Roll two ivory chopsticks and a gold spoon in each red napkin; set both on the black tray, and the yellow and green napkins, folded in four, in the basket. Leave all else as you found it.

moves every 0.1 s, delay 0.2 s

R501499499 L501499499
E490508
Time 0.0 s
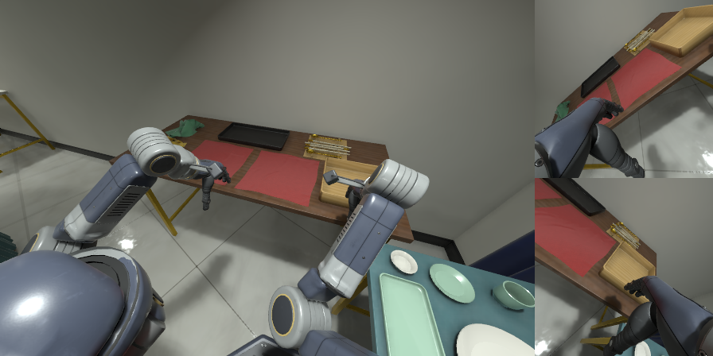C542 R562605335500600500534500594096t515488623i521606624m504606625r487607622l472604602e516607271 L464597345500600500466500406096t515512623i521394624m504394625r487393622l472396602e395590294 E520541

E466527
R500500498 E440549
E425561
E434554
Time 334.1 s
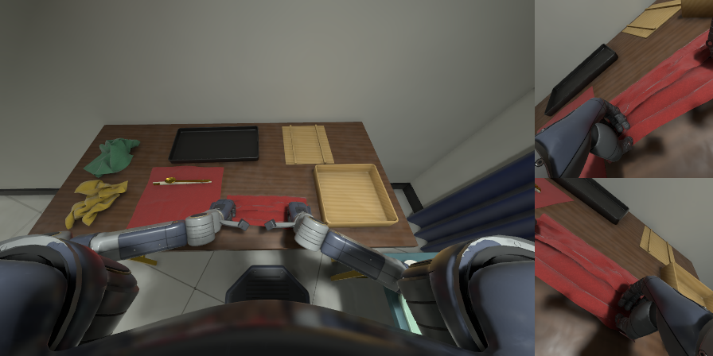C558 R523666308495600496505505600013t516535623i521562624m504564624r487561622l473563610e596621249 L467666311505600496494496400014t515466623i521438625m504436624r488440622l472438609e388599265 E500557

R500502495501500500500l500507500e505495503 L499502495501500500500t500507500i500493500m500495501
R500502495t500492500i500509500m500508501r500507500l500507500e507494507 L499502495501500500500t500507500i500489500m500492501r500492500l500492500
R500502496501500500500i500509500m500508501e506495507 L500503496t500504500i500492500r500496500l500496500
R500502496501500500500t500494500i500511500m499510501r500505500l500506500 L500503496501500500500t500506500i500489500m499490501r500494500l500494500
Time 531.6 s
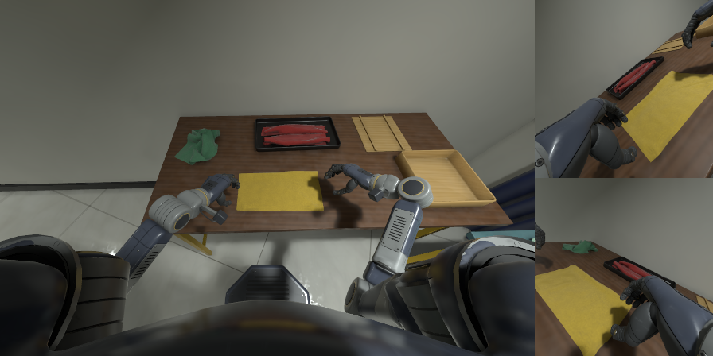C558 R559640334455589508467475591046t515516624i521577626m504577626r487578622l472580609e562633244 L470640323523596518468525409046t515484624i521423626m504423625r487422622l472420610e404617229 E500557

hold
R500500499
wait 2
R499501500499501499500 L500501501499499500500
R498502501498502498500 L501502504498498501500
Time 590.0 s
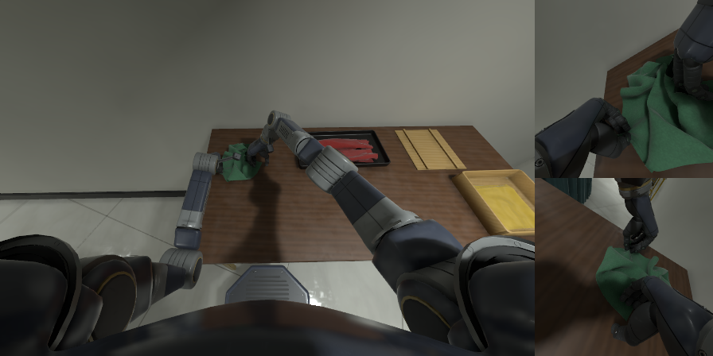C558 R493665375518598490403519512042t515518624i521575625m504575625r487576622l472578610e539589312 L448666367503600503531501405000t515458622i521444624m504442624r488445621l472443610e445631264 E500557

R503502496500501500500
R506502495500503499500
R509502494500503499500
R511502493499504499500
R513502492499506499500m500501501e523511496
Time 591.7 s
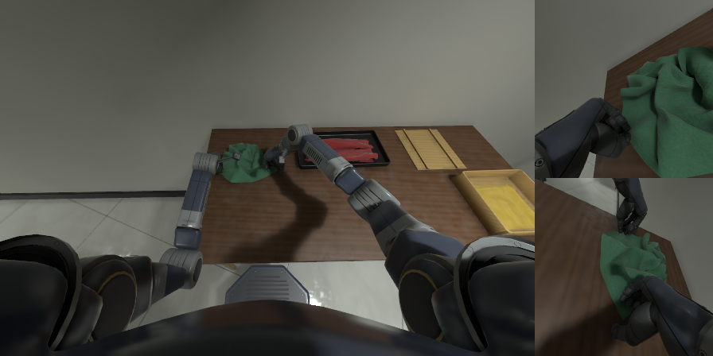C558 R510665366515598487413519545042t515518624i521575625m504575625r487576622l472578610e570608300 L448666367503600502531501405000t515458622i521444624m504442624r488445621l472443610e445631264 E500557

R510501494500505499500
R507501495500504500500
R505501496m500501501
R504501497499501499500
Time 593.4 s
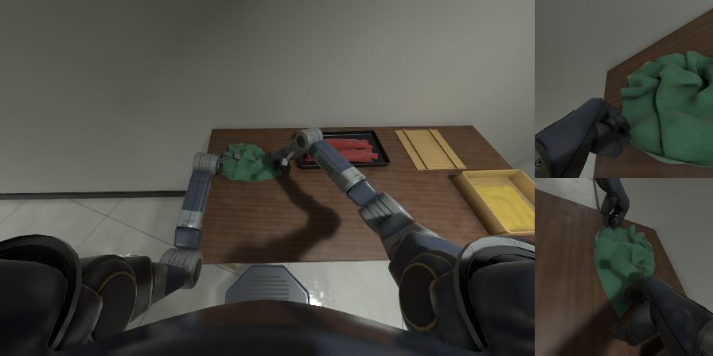C558 R516661363510599486424517562043t515518624i521575625m504576625r487576622l472578610e577612293 L448667367503600502531501405000t515458622i521444624m504442624r488445621l472443610e445631264 E500557

R499497500502510501500
R499498501502511501500
R499498501502512500500
R498497501502513500500
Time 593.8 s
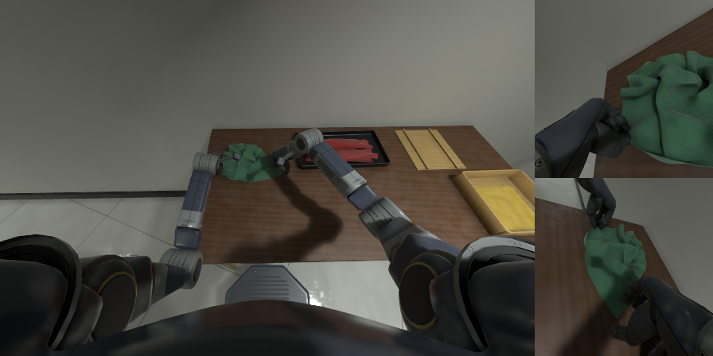C558 R515659363507599488433514573043t515518624i521575625m504576625r487576622l472578610e577614290 L448667367503600502531501405000t515458622i521444624m504442624r488445621l472443610e445631264 E500557

R498498501502515501500
R498498501502516501500
R498498501502516501500i500501500r500501500l500501500
R498498501503516500500
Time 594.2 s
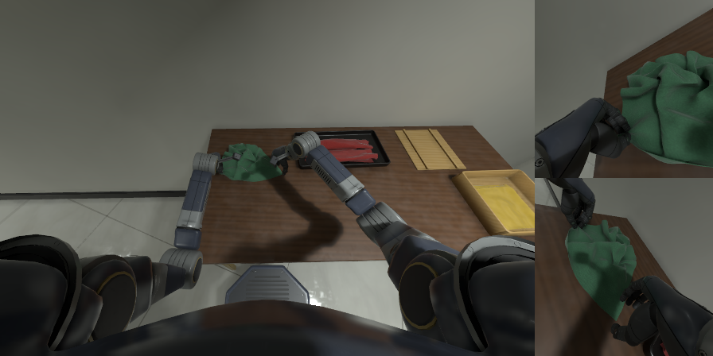C558 R515659364503599489450511586043t515518624i521575625m504576625r487576622l472578610e576616288 L448667367503600502531501405000t515458622i521444624m504442624r488445621l472443610e445631264 E500557

R498498501503517500500t500499500m500501500e495503499
R498499501503518501500
R498499502502517501500i500501500
R498498502502517500500
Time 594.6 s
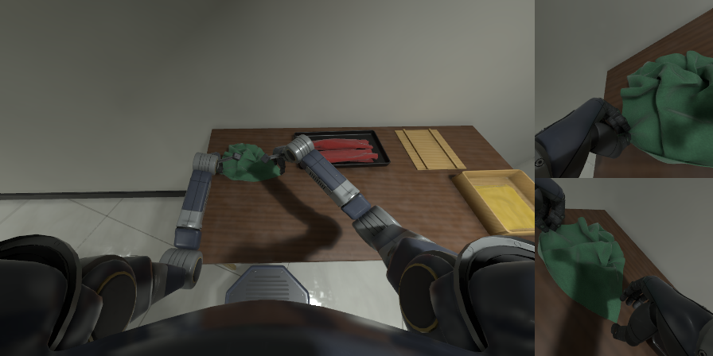C558 R514658365500600493473507596044t515518624i521576625m504576625r487576622l472579610e573618286 L448666367503600503531501405000t515458622i521444624m504442624r488445621l472443610e445631264 E500557

R498499501502517500500r500501500 Ll500501500
R498499501503516501500
R498499501503514501500
R498499501502514500500
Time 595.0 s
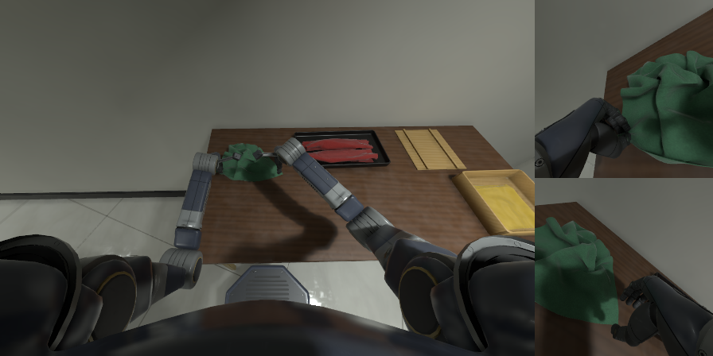C558 R513657366498600496499503600045t515517624i521577625m504576625r487577622l472579610e569620286 L448666367503600502531501405000t515458622i521444624m504442624r488445621l472443610e445631264 E500557

R498499501501513500500t500499500m500501500l500501500
R499499501501511500500
R499499500502509500500
R499499500502508500500
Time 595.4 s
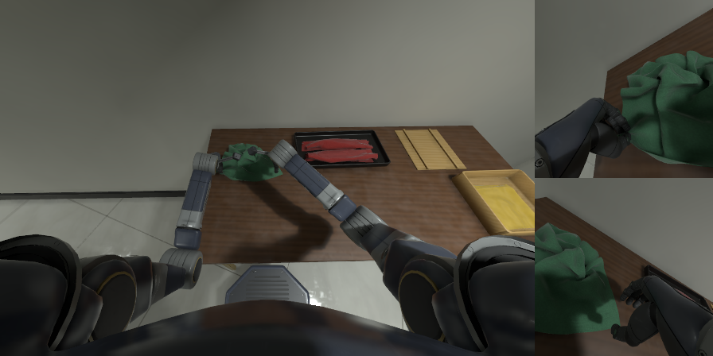C558 R512657367497600500519501598045t515517624i521577625m504577625r487577622l472579610e566620287 L448666367503600502531501405000t515458622i521444624m504442624r488445621l472444610e445631264 E500557

R499500500501506500500
R500499500500504500500
R500499499500502500500
hold
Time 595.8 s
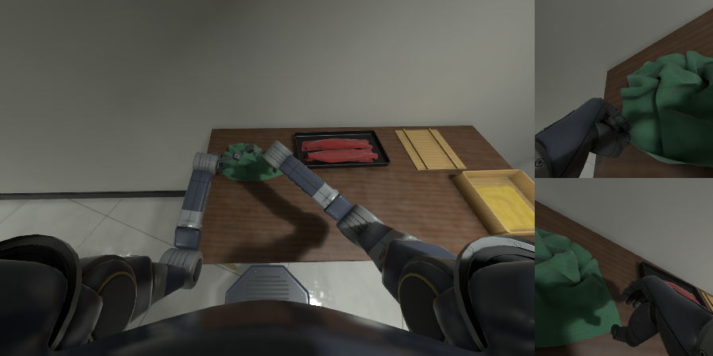C558 R511657368497600502530499596046t515517624i521577625m504577625r487577622l472579610e563620288 L448666367503600503531501405000t515458622i521444624m504442624r488445621l472444610e445631264 E500557

R500500499
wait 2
R499503499500501500500
R498507499500502500500
R496511498500503500500
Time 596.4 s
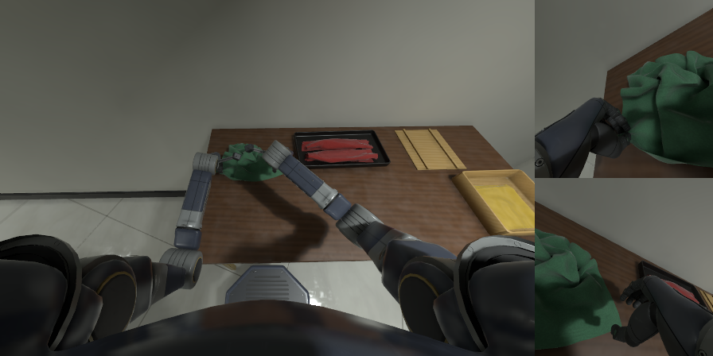C558 R511657368497600502531499595046t515517624i521577625m504577625r487577622l472579610e563620288 L448666367503600502531501405000t515458622i521444624m504442624r488445621l472444610e445631264 E500557

R495514498500503500500e496499503
R495513498500503500500
R497511499
R498508499500501500500
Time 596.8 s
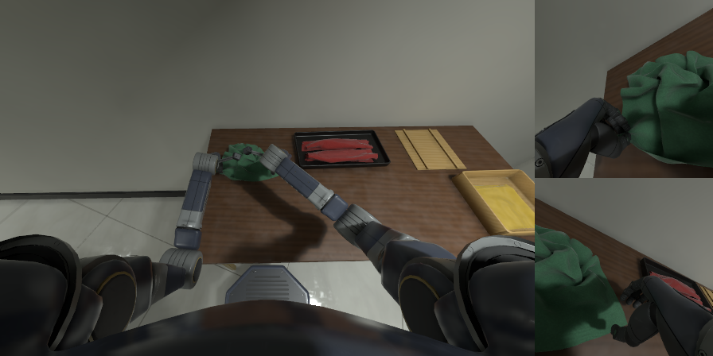C558 R510662367497600502534499594046t515517624i521577625m504577625r487577622l472579610e561620288 L448666367503600503531501405000t515458622i521444624m504442624r488445621l472444610e445631264 E500557

R500506499
R500504500
R500503500
R500503499
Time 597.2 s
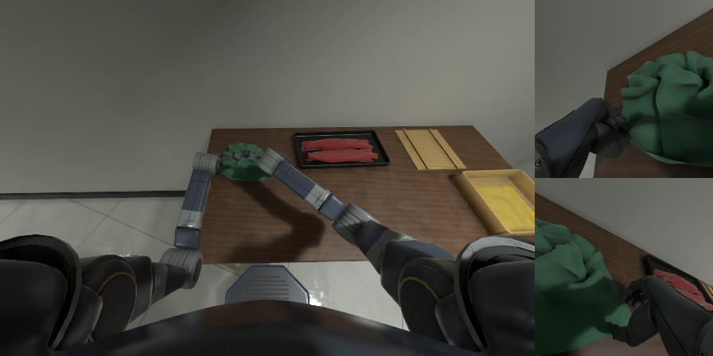C558 R509665367497600502536499593046t515517624i521577625m504577625r487577622l472579610e560620288 L448666367503600502531501405000t515458622i521444624m504442624r488445621l472444610e445631264 E500557

hold
hold
Rt501503500i500498500m500499500r500494500l500494500
Rt501507500i500496500m500498500
Rt501512499i500494499m500497500
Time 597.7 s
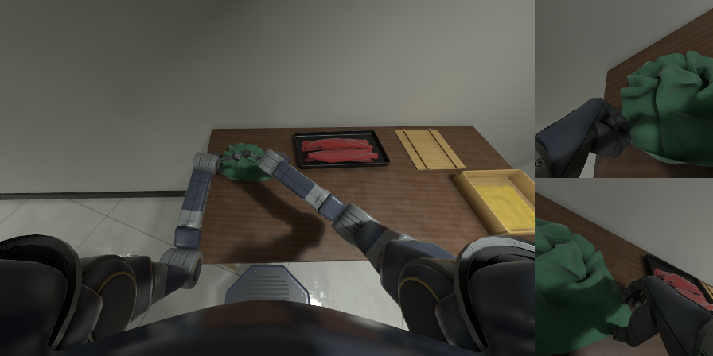C558 R509666368497600502536499593046t514516624i521577625m504577625r487577622l472579610e560620289 L448666367503600503531501405000t515458622i521444624m504442624r488445621l472444610e445631264 E500557

Rt501512498i500494499m500497499r500498500l500498500
R501503499t501510498i500495499m500496499r500497500l500497500
Rt500504499m500496500r500496500l500496500
Rt500499501i500499500m500498501
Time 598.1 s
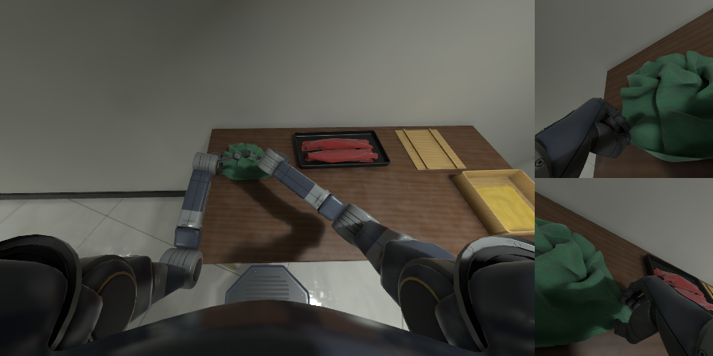C558 R509666368497600502536499593030t515527623i521570625m504574624r487571622l472573610e560620289 L448666367503600503531501405000t515458622i521444624m504442624r488445621l472444610e445631264 E500557

Rr500498500l500497500
Rt500497501i500501501l500499500
Rt499495501i500502501r500502500l500502500
Rt499494502m500499501r500504500l500504500
Rt499494501r500503500
Rt500498501i500499500m500501501r500496500l500496500
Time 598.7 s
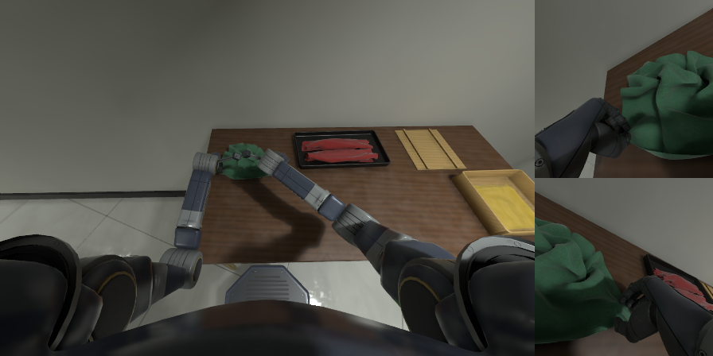C558 R509666368497600503536499593027t516528623i521569625m504571624r487567622l472569610e560620289 L448666367503600502531501405000t515458622i521444624m504442624r488445621l472444610e445631264 E500557

Rt500504500i500496500m500499500
Rt501509498i500494499m500498499
Rt501511497i500494498m500497499r500498500l500498500
Rt500508498i500496499r500498500l500498500
